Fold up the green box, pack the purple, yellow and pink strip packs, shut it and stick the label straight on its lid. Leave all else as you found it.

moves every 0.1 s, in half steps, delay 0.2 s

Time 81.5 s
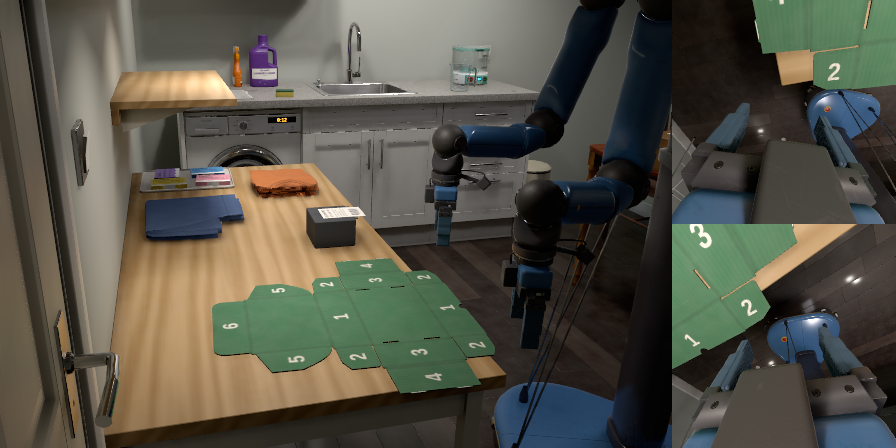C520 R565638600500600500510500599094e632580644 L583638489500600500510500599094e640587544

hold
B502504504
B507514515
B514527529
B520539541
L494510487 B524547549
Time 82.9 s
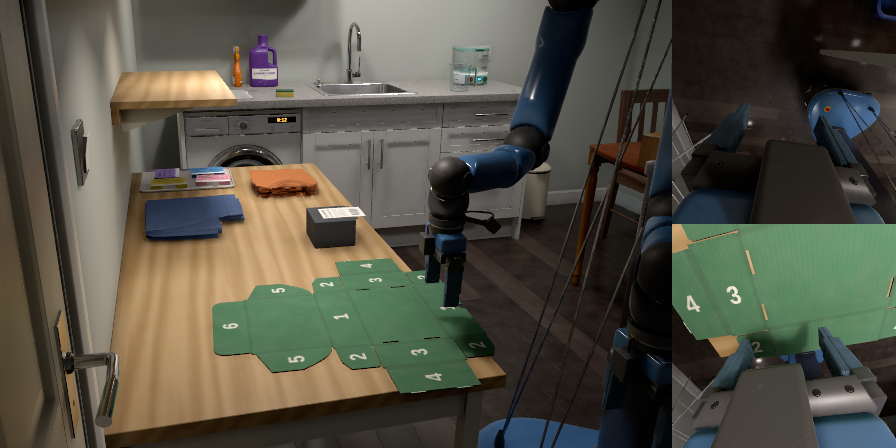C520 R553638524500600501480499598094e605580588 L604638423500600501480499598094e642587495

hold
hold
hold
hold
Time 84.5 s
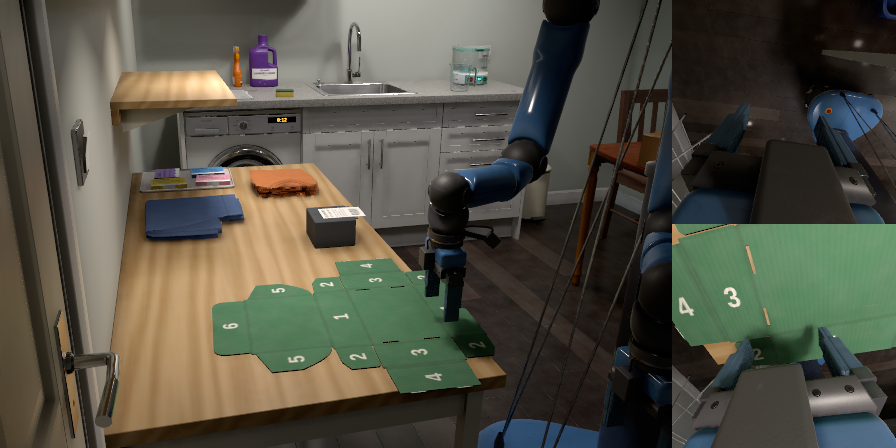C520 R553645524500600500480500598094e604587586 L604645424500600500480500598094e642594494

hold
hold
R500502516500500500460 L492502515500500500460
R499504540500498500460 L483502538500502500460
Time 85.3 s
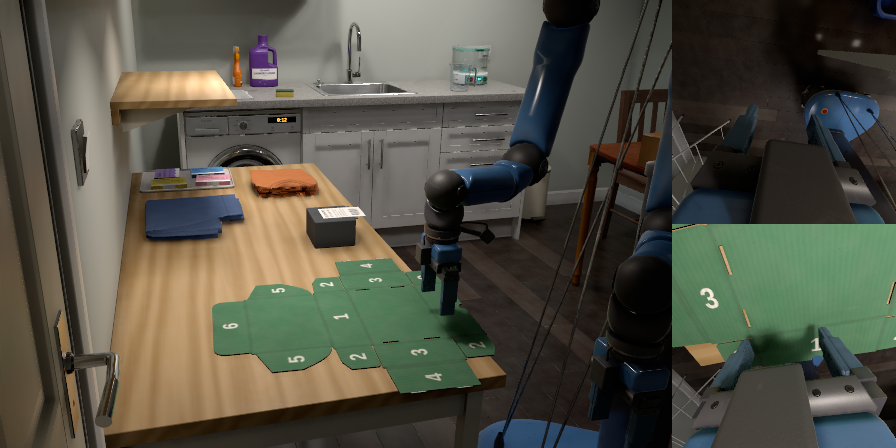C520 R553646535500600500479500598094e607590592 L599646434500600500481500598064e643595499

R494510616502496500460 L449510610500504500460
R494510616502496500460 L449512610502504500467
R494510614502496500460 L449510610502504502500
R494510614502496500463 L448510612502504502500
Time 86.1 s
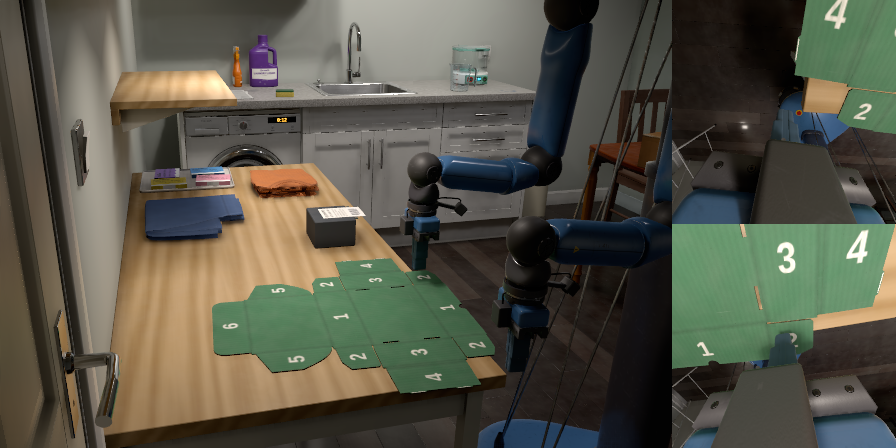C520 R550650586500600500473500596000e623596614 L577650482500600499487501599000e651597511

R496528542500498500500 L480530544
R500532516 L489532519
R499526504 L495526505
R500516500 L500518500
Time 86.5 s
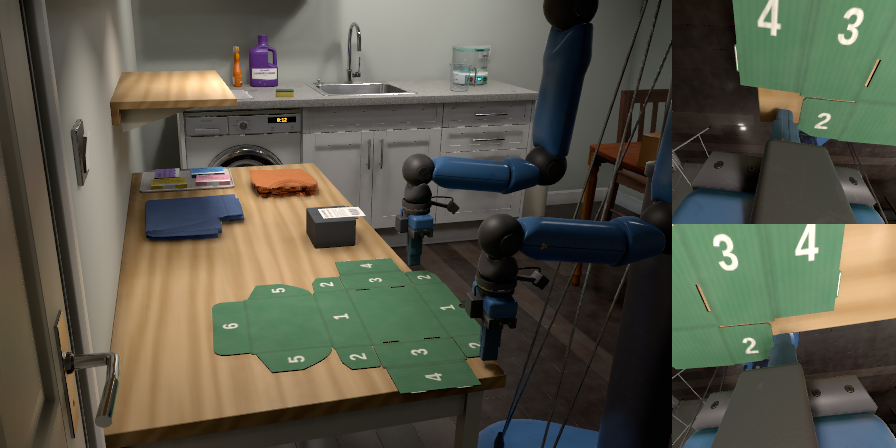C520 R549656599501600499471501596000e627596616 L571656496501600500488500599000e649596511

R498508500 L500508500500502502500
hold
hold
R501506492 L497506508
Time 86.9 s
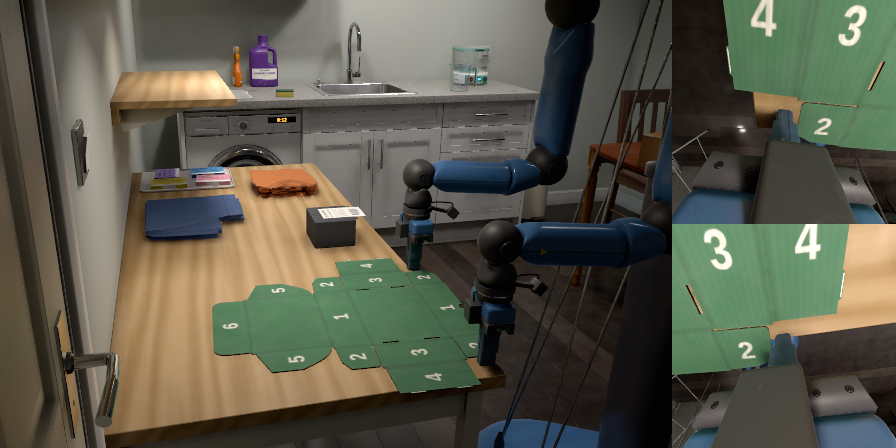C520 R549658599500600500471500596000e627596616 L570658496499600500489500599000e649596511

R502504486500502500500 L496504514
R502504482 L496502518
R502502482500500500500 L496502516
L497502508
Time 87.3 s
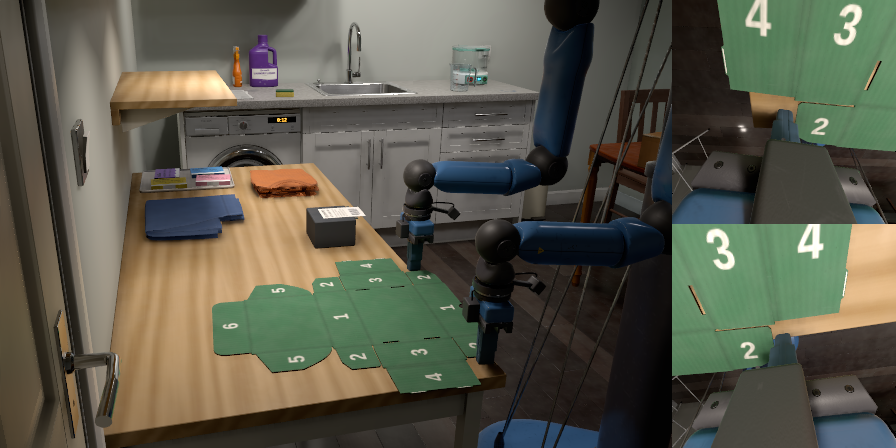C520 R550658598500600500472500596000e627596616 L570658498500600499489501599000e649596511

R501502490 L497502504
R501498492497500504500 L497496504501500504500
R501492492495498507500 L497490504501500510500
R501484490491498519500 L499484506499500520500
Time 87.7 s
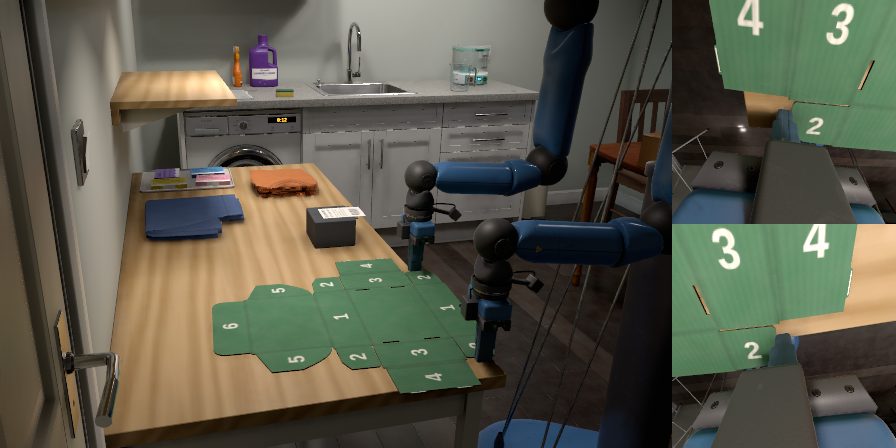C520 R550658597499600501473499596000e627597616 L570658499500600499489501599000e649596511

R503478490490500529500 L501478510498500530500
R506470485489508533500 L500470516497492534500
R507466479490516529500 L499466520498484530500
R508466473492520515500 L496466526500480518500
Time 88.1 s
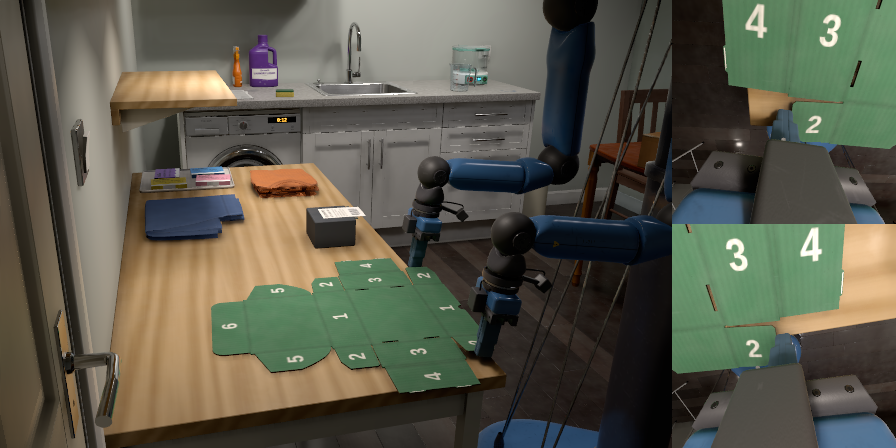C520 R550654596483599497474498597000e635596618 L569654499484599496487501599000e657596512

R506468469495520503500 L496468530503482505500
R505470460499510494500 L491470539505492497500
R507474448498496488500 L487474549506504489500
R509484435495488481500 L483484562510512483500
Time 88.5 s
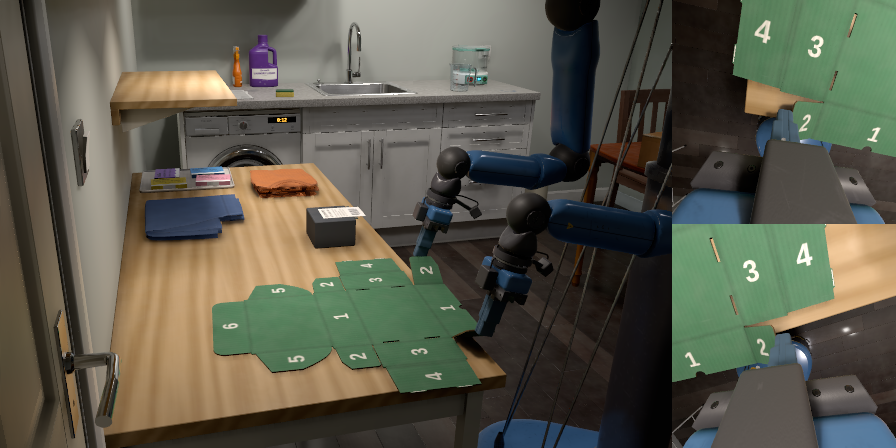C520 R552646592473596498488498599000e642595621 L570646504474596492473501596000e664596512

R508490428493486477500 L481492568515512482500
R510504429491490475500 L484506571517508480500
R513522431491496477500 L489522567519504480500
R514538443489500478500 L490536557518502484500
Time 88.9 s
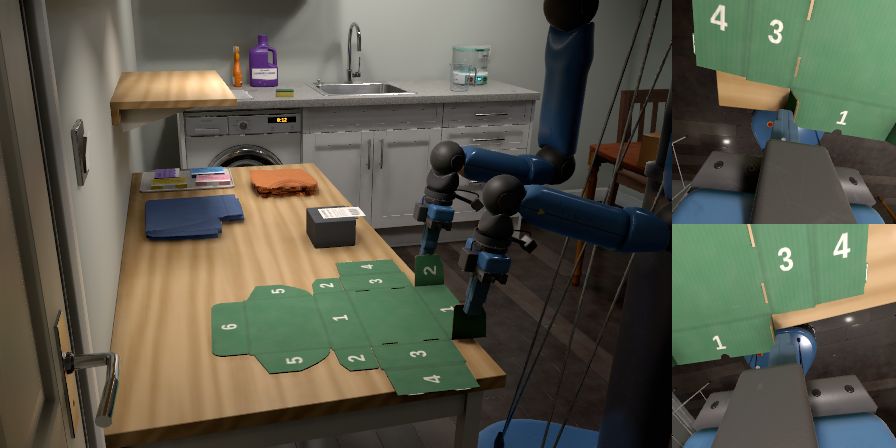C520 R554643578488599494480504598000e633597618 L566643517486599501480497598000e655597511

R510546457488500482500 L492546543516502488500
R506546473 L494546527511500493500
R502540484 L498540516
R503526492 L501524508
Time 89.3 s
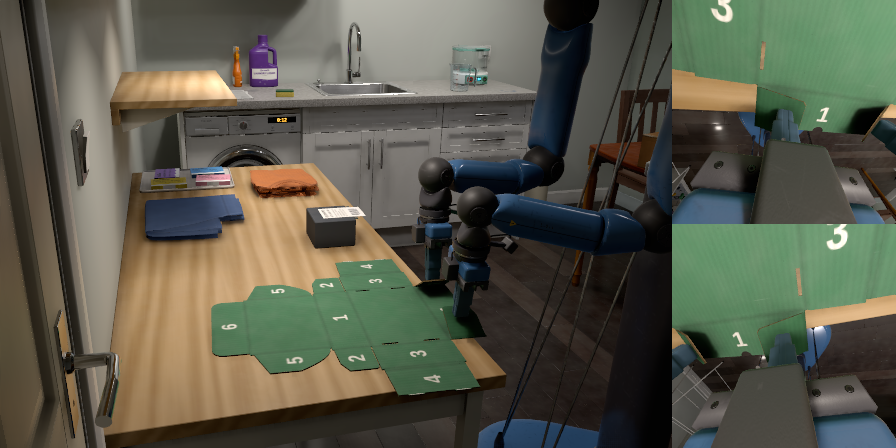C520 R556651567502599487481513597000e625596614 L564651528497599513481487597000e645596512

R502506500500500500500 L502506500
R499478508502500500500 L501480492496500499500
R495454520508500501500 L503456480492500499500
R493444535512500502500 L507444465490500499500
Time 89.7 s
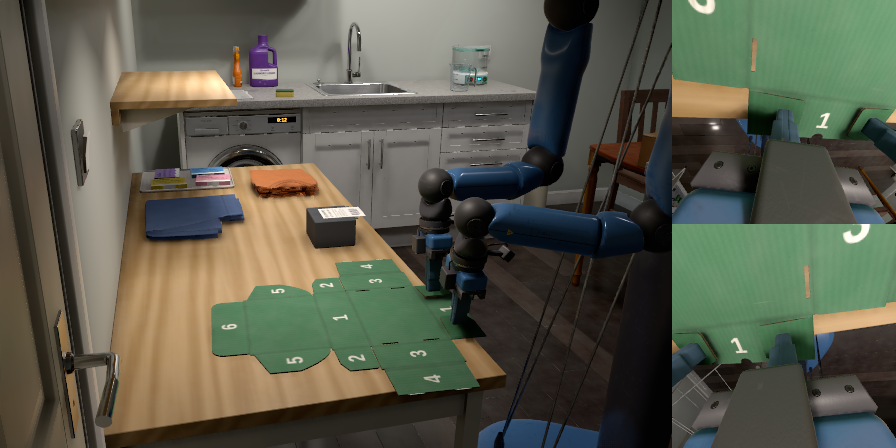C520 R557655566503599487480513597000e624596613 L564655529498599513480486597000e645596512

R488448547512500502500 L508448453488500498500
R475468547510500501500 L495466449490500499500
R458488543508500501500 L475486444492500497500
R433498547508500501500 L455500429492500497500
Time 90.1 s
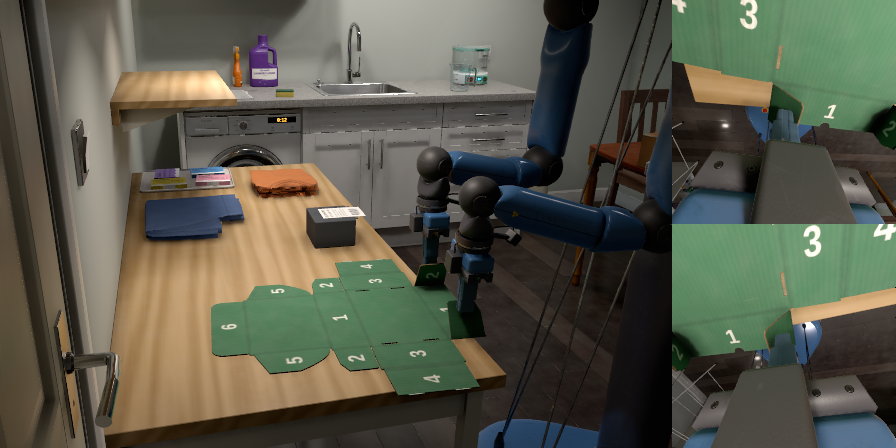C520 R554644574501600494480506598000e624596614 L565644521498600506480494598000e645596512

R410504552506500501500 L437504417492502499500
R395512542504496501500 L420512424494504499500
R392522526504494503500 L408522437496504499500
R389526515502494502500 L402528446498506500500
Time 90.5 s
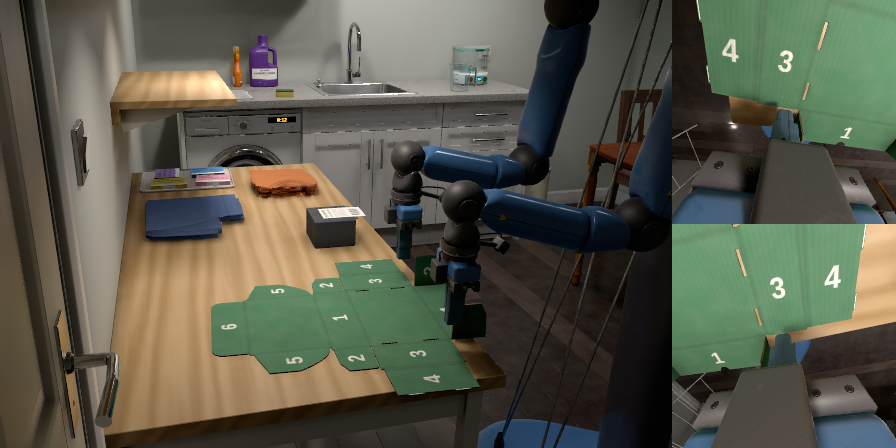C520 R538644584501600499480501598000e615595611 L554644505500600501481499598000e636595510

R389528511500494502500 L400528448500506502500
R390528507500494502500 L400528450500506502500
R394528506500494500500 L406528453500506502500
R412522506500496500500 L422522463500506502500
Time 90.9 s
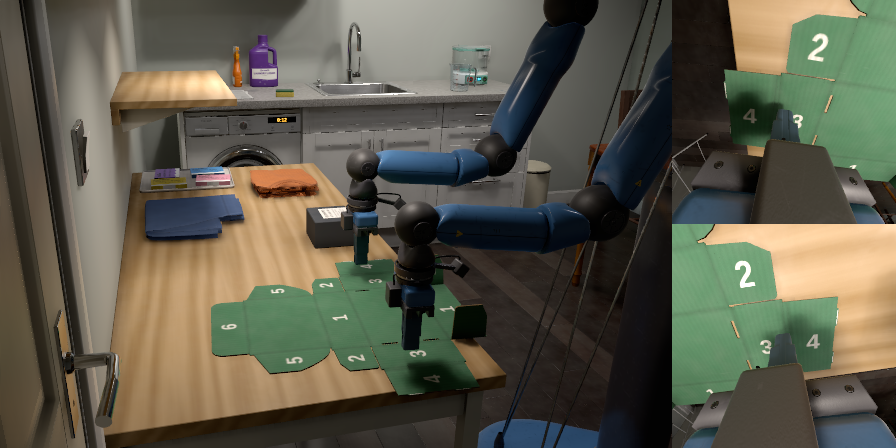C520 R514650588500600500475500597000e594589608 L533650493500600500485500599000e614589506

R437516505500496502500 L441516474
R466508501 L467508487500502502500
L490500497
hold
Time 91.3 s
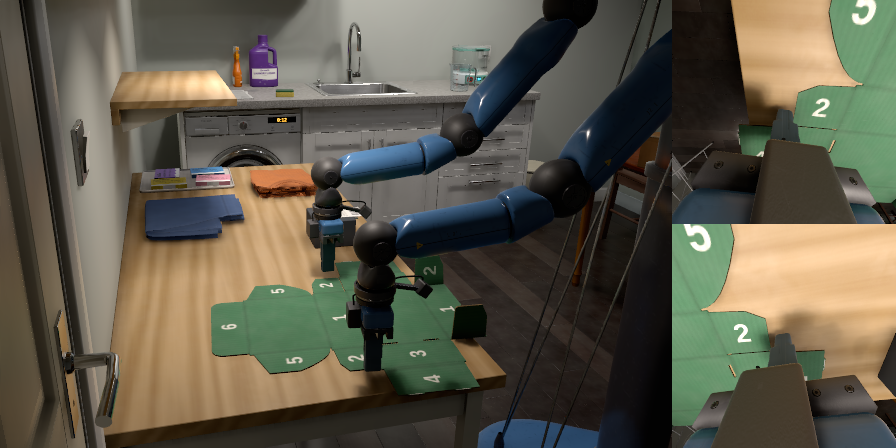C520 R497655589501600500472500596000e574576605 L517655485500600500489500599000e595576500

hold
hold
hold
R498502500
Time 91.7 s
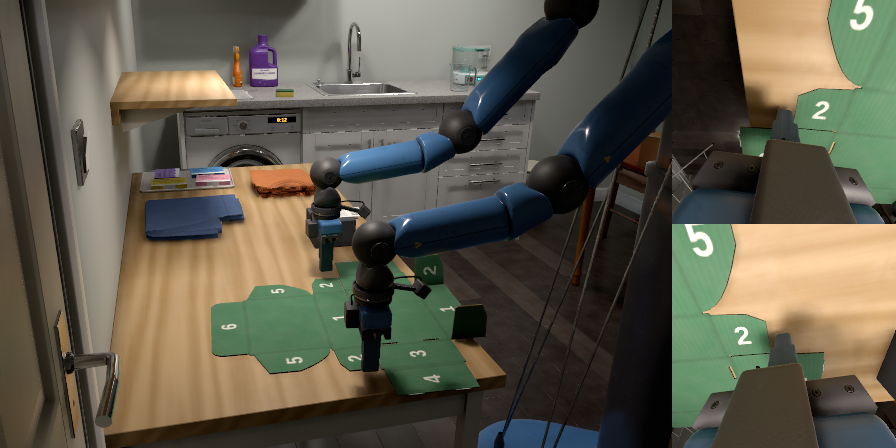C520 R497655589500600500472500596000e572575605 L517655485500600500489500599000e593574500

R498502498 L498500500
L500500500
hold
hold
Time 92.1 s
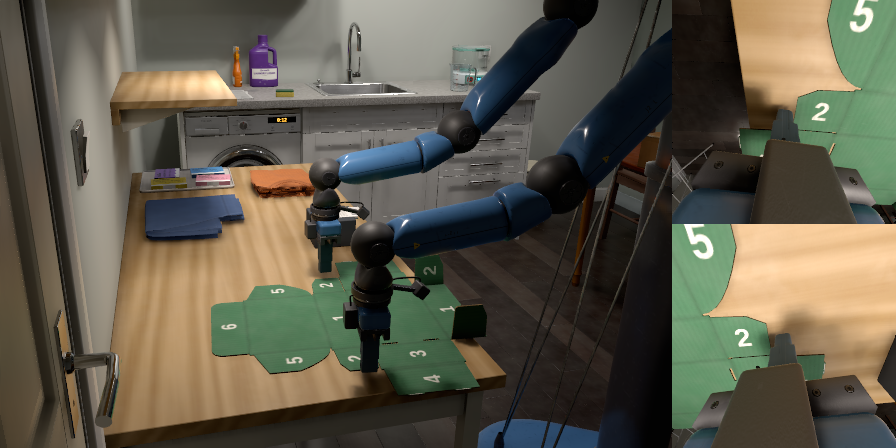C520 R496655588500600500472500596000e572575605 L517655485500600500489500599000e593574500

hold
R501508496 L497508494
R501516492502502500500 L495516489500502498500
R502514486 L496514499
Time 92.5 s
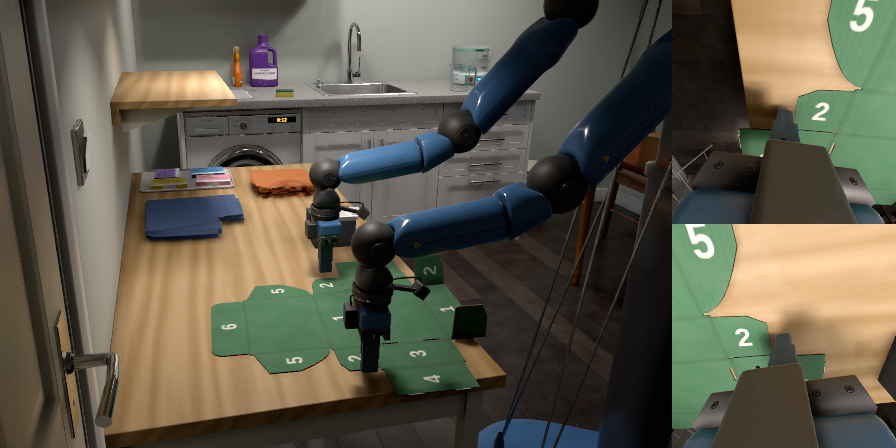C520 R496655588500600500472500596000e572575604 L517655485500600500489500599000e593574500

R502508484500500500500 L496510512
R504504486 L498504514
R504502486 L500502514
L499502510
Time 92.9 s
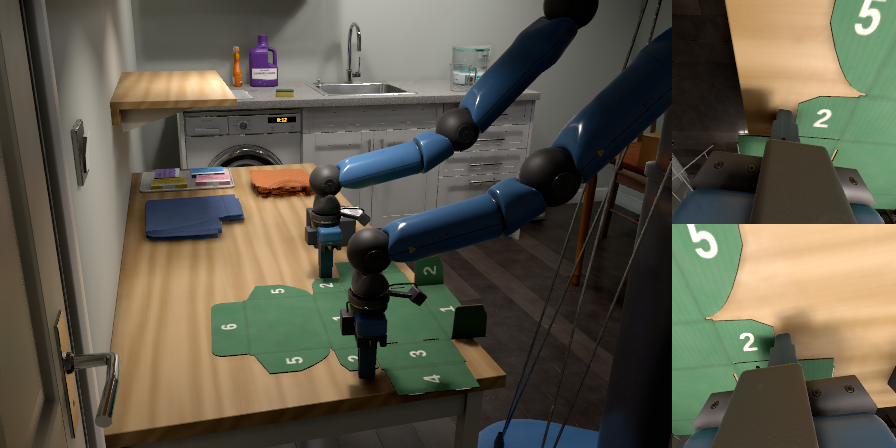C520 R497658586500600500473500596000e570573603 L516658485501600500490500599000e589571499

R501502494 L499502508500500502500
R501496494497500504500 L499498506499500504500
R501492492497500510500 L499492506501500508500
R501484492493498519500 L497484508499502520500
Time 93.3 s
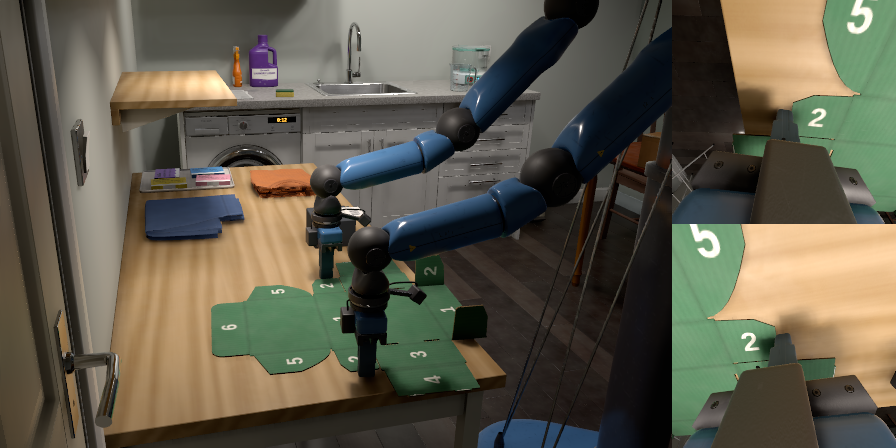C520 R497658585500600501473499596000e570573602 L516658486499600499489501599000e590572500

R503476490490500529500 L498476512498500532500
R508470487489508533500 L502470518497492534500
R509466481490516529500 L501466522498484530500
R507466475494520515500 L498466526502480518500
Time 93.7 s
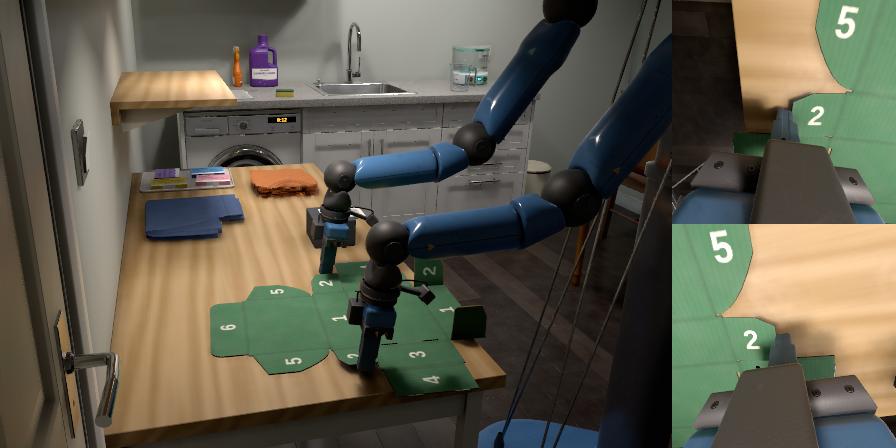C520 R497654584483599497475498597000e581582605 L515654487483599496488502599000e601581502

R506468471497520504500 L496468530503480506500
R505470460499508494500 L493470539503490494500
R507476448498496488500 L489474549506504489500
R511484437496490481500 L485484563510512483500
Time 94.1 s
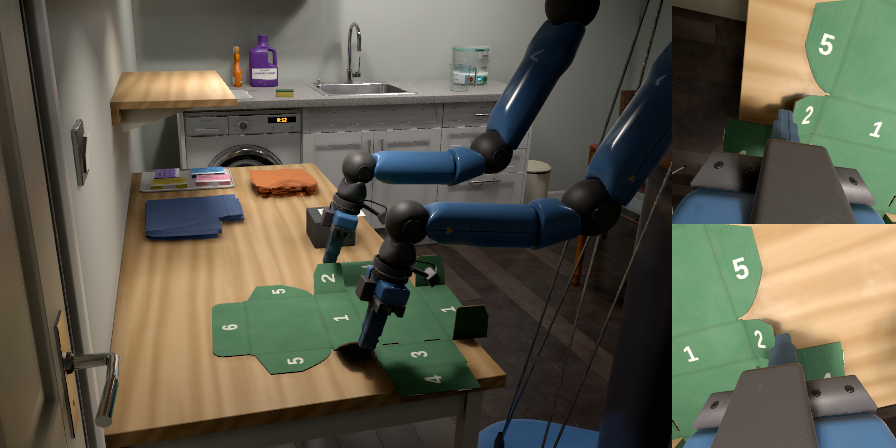C520 R498646580473596498489499599000e590587605 L516646492474596492474501596000e610586506

R509490433495486477500 L483490568513514480500
R509504431493490477500 L484504571515510480500
R513522431491496477500 L489522567517504480500
R514538443489500478500 L492536557518500484500
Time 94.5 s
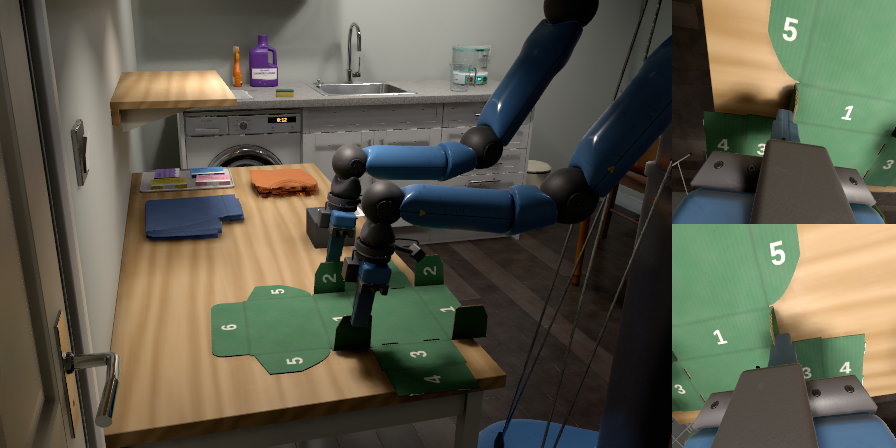C520 R500643566487599494481503598000e584582599 L512643505487599501481497598000e602582508

R510546457488500482500 L492546543518500488500
R506546473 L496546528
R502540484 L498540516
R503524494 L501526508
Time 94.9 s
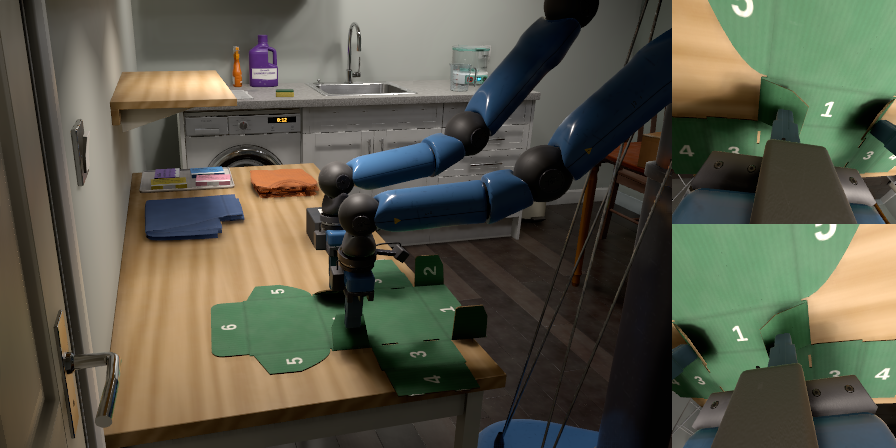C520 R503651555502599487481513597000e574573593 L510651516498599513481487597000e590573510

R500504500 L500506500
R499480508501500506500 L501478492495500505500
R496454518504500513500 L503454480490500511500
R495442536507500521500 L509442465486498516500
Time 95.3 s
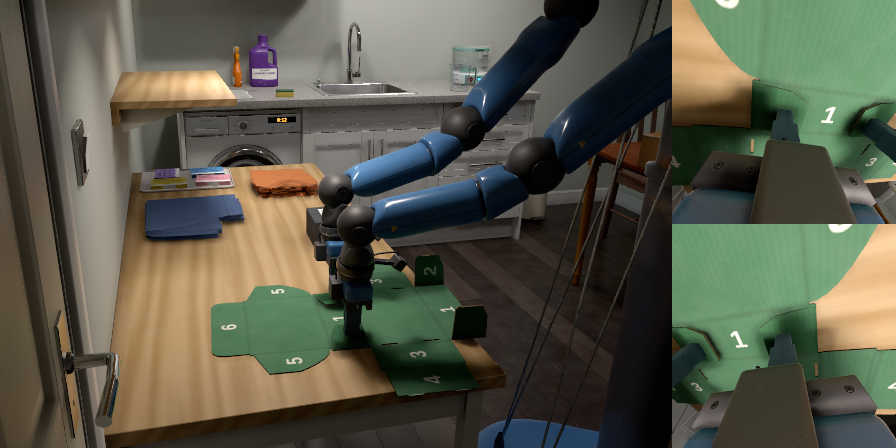C520 R503655554502599487481513597000e571570591 L510655517497599513482487597000e586569511

R495438550508502527500 L513438451483498522500
R503436551510502528500 L521436452481498524500
R508440544509502523500 L523440463483498520500
R506462527506502515500 L515462478490498511500
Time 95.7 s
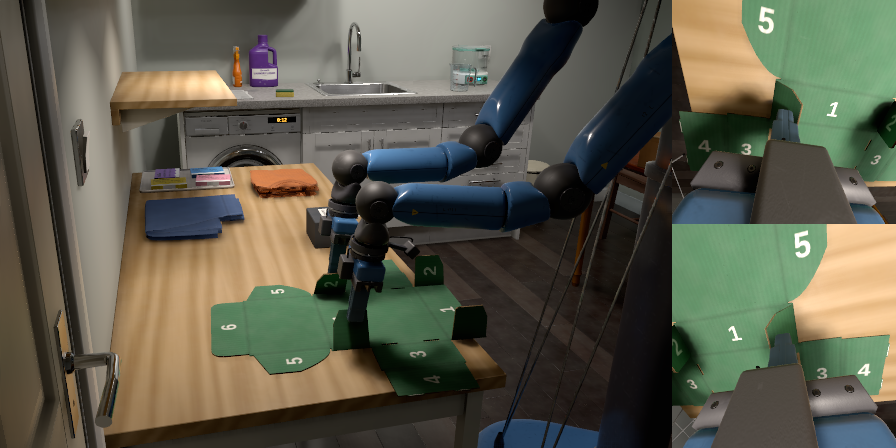C520 R502643562485599492480505598000e582581597 L512643509483599502482495598000e599580510

hold
L498498498498500500500
L498500500
hold
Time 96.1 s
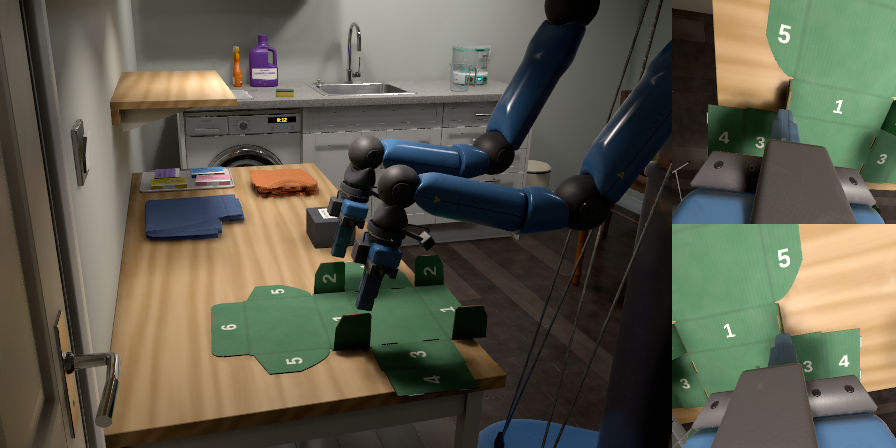C520 R503636566476597495481500598000e590586600 L515636506477597496481500598000e608585510

hold
hold
R500498500504484501540 L513502512497510504500
R496498497508464501540 L527506526497520506500
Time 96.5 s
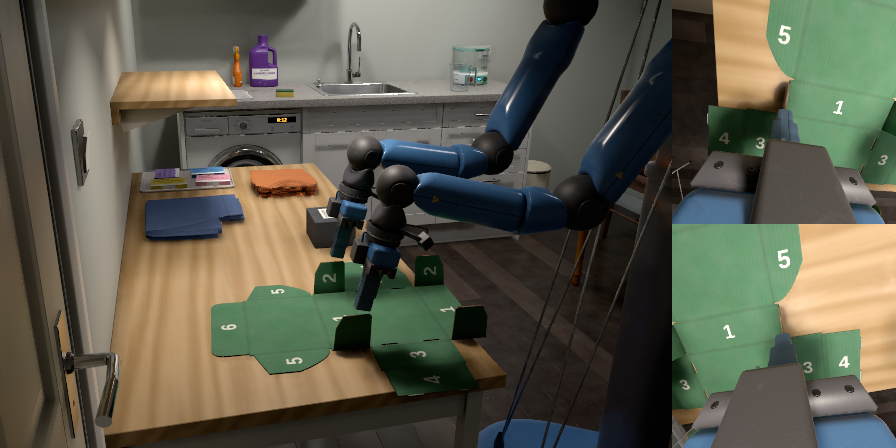C520 R503636566476597496481500598000e590586600 L514636506477597495481500598000e608585510

R494498497514442502540 L546512547495536509500
R496498497518428502540 L562514563492550513500
R496498499518422500540 L575514575492558515500
R496498497518420500540 L578514579492560515500
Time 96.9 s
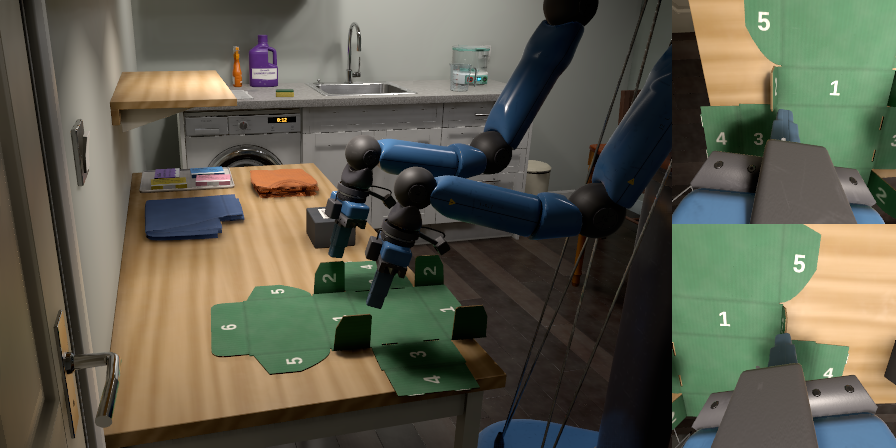C520 R502636566477597495450492586003e589585600 L522638513471596498502503600000e616589512

R496498497518418502540 L578516581492562517500
R494498497518418502540 L578518581492562517500
R494498497520420503532 L580518582492562515500
R494498497518422502500 L580518582492562515500
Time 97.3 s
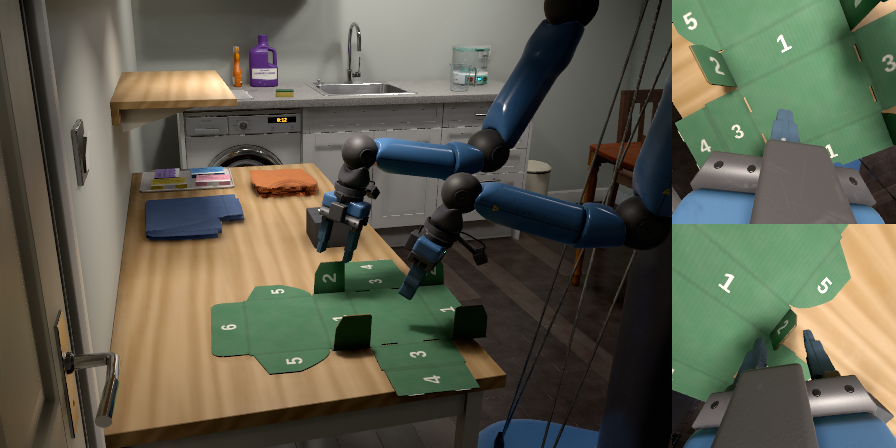C520 R501636565479598495410482541061e587584599 L538641531460591507545513588000e638595513

R496500497514436502500 L580516580492562515500
R498500500510456499500 L582516580492562515500
R498508500506476497500 L580518582492560515500
R498518500503492492500 L574518581494558515500
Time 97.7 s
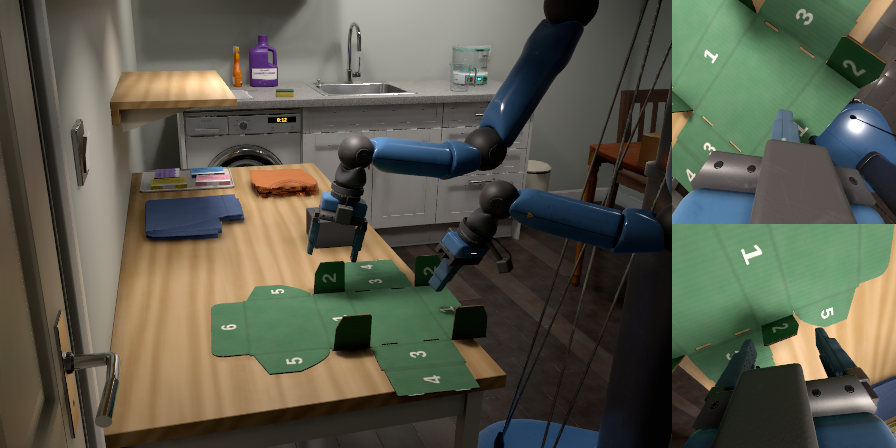C520 R500636565480598496403479489085e585583598 L556645549456587521578525557000e655596510

R500532500504500488500 L556518576494548511500
R500540500504500484500 L535516571497532508500
R500544500502500482500 L509516566499518504500
R498540500502500482500 L492514555
